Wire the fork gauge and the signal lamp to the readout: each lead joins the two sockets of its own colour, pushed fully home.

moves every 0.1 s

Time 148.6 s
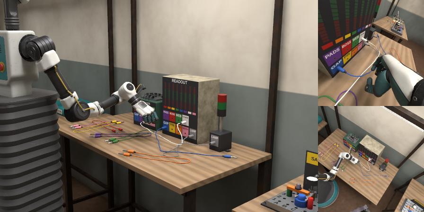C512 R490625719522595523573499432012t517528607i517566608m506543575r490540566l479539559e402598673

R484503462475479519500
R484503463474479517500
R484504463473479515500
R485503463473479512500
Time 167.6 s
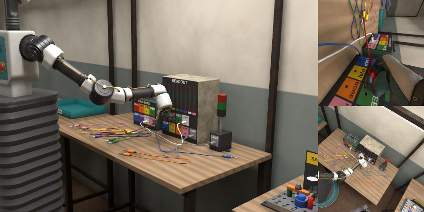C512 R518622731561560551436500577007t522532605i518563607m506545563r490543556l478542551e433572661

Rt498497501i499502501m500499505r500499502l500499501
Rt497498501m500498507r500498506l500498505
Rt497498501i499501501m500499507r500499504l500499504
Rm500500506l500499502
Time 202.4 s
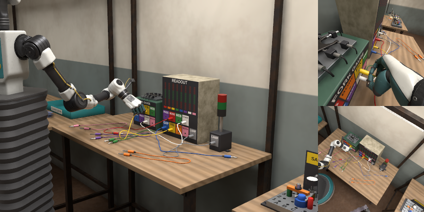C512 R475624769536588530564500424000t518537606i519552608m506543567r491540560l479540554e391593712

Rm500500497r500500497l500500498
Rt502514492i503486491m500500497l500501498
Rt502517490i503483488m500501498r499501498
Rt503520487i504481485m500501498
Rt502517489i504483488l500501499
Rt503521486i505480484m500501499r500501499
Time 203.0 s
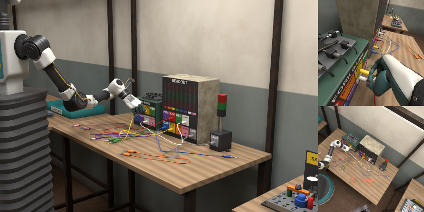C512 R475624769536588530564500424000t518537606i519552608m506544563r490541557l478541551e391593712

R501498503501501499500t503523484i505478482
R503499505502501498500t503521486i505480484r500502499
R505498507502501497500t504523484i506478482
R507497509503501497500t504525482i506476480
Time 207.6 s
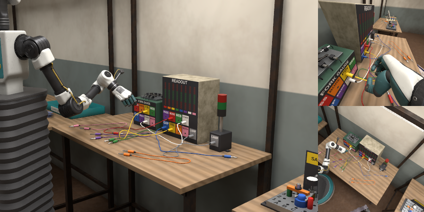C512 R463608759542584533563498423012t517528607i517566608m506543574r490541566l479539560e388597699

R505493501497494495500
R506492501497492494500
R507490502496490493500
R508488503494488492500
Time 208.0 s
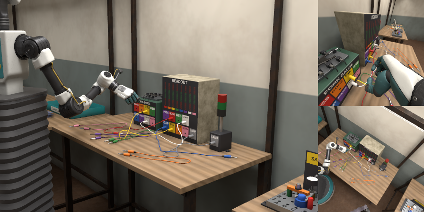C512 R467605759545582534572488432012t517528607i517566608m506543574r490541566l479539560e389597696

R509485504493486490500
R509483505492485488500
R508482506490483487500
R507480507489481486500
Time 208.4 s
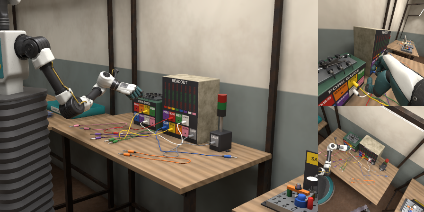C512 R471598762551579534582467453012t517528607i517566608m506543574r490541566l479539560e391596690

R506479509487480484500
R504477511486479482500
R501477512485479481500
R498477513485479480500
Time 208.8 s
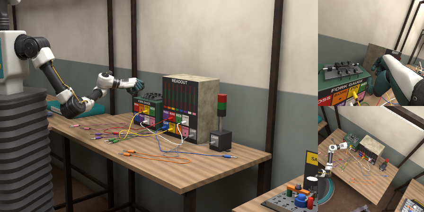C512 R473590765559573535580443483012t517528607i517566608m506543574r490541566l479539560e394594683

R496478515486478480500
R493480517486477480500
R489483518485476479500
R484487519484475479500
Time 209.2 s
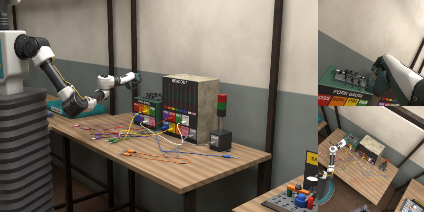C512 R470581773567561542555421527012t517528607i517566608m506543574r490541566l479539560e399589674

R478492520483474479500
R473498519481473480500
R469504517480472480500
R464510515479470481500
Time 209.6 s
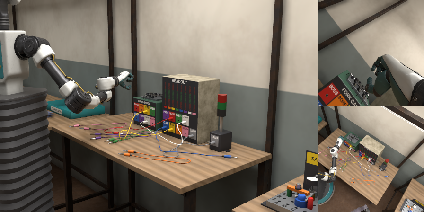C512 R460581780567554551519422559012t517528607i517566608m506543574r490541566l479539560e405582665

R461518510477470481500
R458525505476469481500
R457530500475468483500
R457535493474468484500
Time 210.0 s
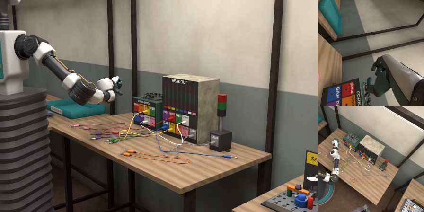C512 R441593782555557560462453580012t517528607i517566608m506543574r490541566l479539560e412571658

R458538485474468485500
R461540477474469486500
R464541469473469487500
R468541461472469489500
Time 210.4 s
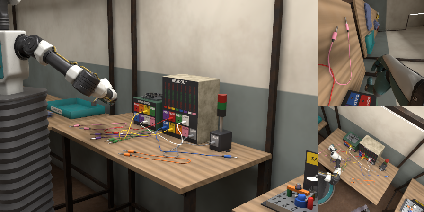C512 R425611770542570558423494563012t517528607i517566608m506543574r490541566l479539560e417560654

R474538455472470490500
R479535449472470491500
R484530445472471493500
R489525442472473494500
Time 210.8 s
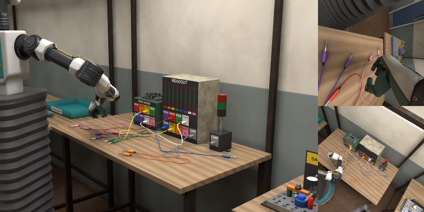C512 R417626748530585543405522522012t517528607i517566608m506543574r490541566l479539560e422550654

R494520440473475494500
R498514440474476495500
R501508442474477496500
R504502445475479497500
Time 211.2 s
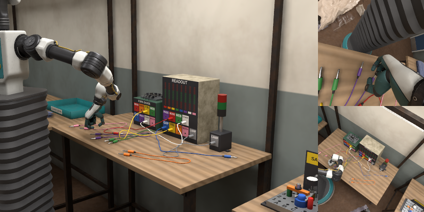C512 R416633722525595519407529478012t517528607i517566608m506543574r490541566l479539560e426540656

R507498448475481497500
R509494452476483498500
R510491457478485498500
R511488461480486498500
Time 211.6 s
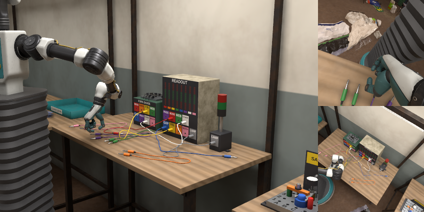C512 R419631703526596497416522451012t517528607i517566608m506543574r490541566l479539560e428536658

R511487465482488499500
R510486471484490499500
R509486476485491499500e503492506
R508487480487492499500e500499501
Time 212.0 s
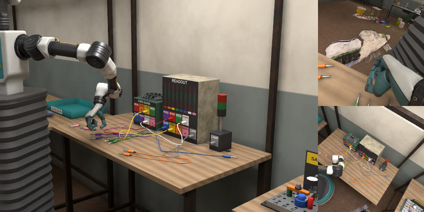C512 R425626688530593477426507433012t517528607i517566608m506543574r490541566l479539560e431529663

R507489484490494499500e501498501
R505490487492496499500e501497504
R504492491494497500500e501498503
R502495495496498500500e501499502
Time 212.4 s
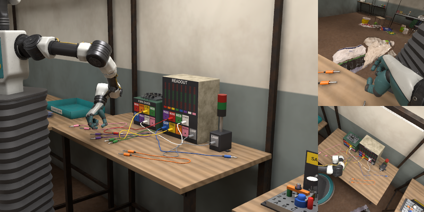C512 R427623683532590470430501428012t517528607i517566608m506543574r490541566l479539560e431528664

hold
hold
R499498501
hold
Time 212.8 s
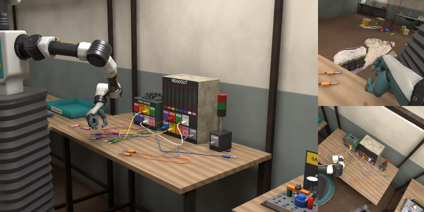C512 R427622683532589469431500428012t517528607i517566608m506543574r490541566l479539560e431528664

hold
B500499504
B502498515
B504497531
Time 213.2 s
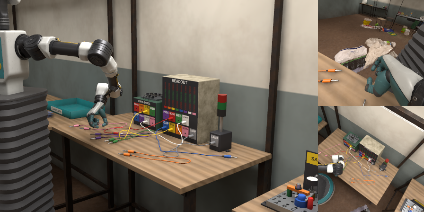C512 R428622686533589470433500426012t517528607i517566608m506543574r490541566l479539560e433527667

B506496546
B507495557
B508494566
B509494572
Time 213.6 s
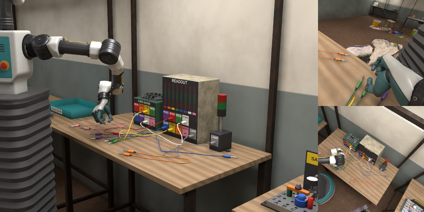C512 R433622710538589476447500415012t517528607i517566608m506543574r490541566l479539560e440527689

B509494574
B509494570
B508494565
B507495556
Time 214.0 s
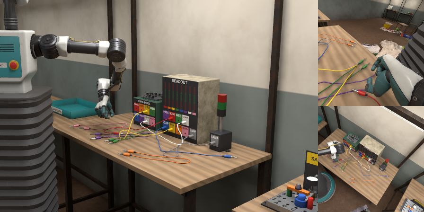C512 R434622734542589483463500407012t517528607i517566608m506543574r490541566l479539560e444527719

B506496546
B504497531
B502499515
hold
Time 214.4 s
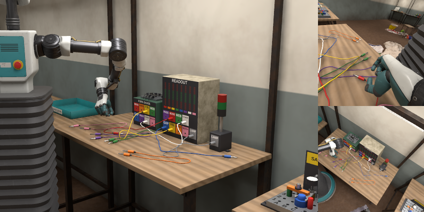C512 R432622748543589487473499404012t517528607i517566608m506543574r490541566l479539560e444527733

hold
hold
hold
hold
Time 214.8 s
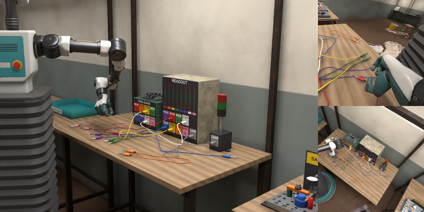C512 R432622747543589488473500404012t517528607i517566608m506543574r490541566l479539560e444527733

hold
hold
hold
R503507498
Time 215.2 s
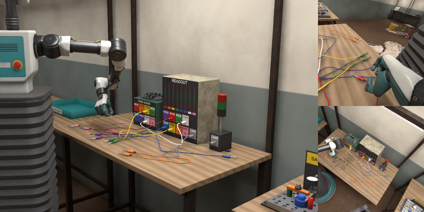C512 R432622747543589488473500404012t517528607i517566608m506543574r490541566l479539560e444527733

R507517496500501500500
R510526493500502500500
R512529492500502499500
R512531492
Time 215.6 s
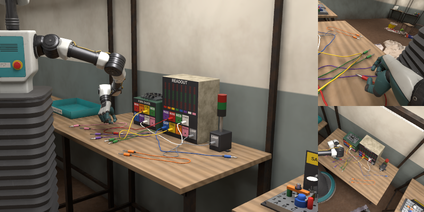C512 R437634744543589486470500405012t517528607i517566608m506543574r490541566l479539560e442546720

R510530494500501499500
R507529497
R503525499
R500519500
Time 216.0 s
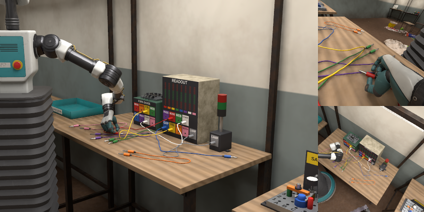C512 R440646743543589486470500405012t517528607i517566608m506543574r490541566l479539560e436560714

R498512500
R498506501
hold
Ri500501501
